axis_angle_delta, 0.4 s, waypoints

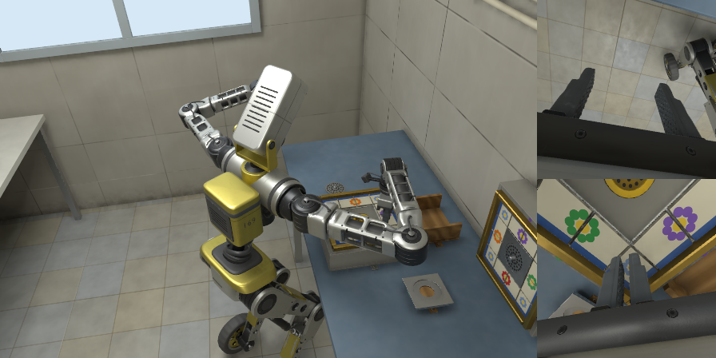R 342 -286 133, 0 0 -100, 91 41 0, 8. L 353 397 162, 0 0 -100, -52 -85 0, 70. Base. Camera -584 -933 1161, 46 65 -61, 78 -62 -8

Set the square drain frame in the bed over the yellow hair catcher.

right position: -2.9 -9.7 -1.3; rotation: -0.02 0.02 -1.00 17.5; gripper: 0.9
left position: 0.0 0.0 0.0; rotation: 0.93 -0.36 0.02 0.1
base: 0.0 0.0 0.0
